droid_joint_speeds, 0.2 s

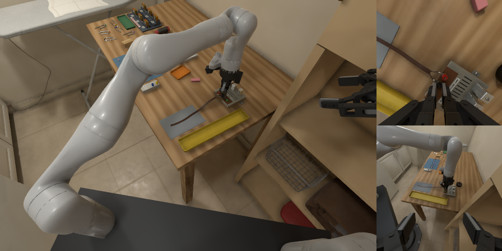R joints 21 -24 37 117 -36 64 81, 369 -267 362, 50 60 -62, 79 -61 5, 85. L joints 27 65 -30 32 28 86 62, 632 -50 57, 0 0 -100, 97 -25 0, 9. Camera 14 12 674, 56 9 -83, 16 -99 0

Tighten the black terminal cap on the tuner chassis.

[0.00, 0.00, 0.00, 0.00, 0.00, 0.00, 0.00, 0.00, -0.04, 0.00, -0.13, 0.04, 0.10, 0.00, 0.97, 1.00]
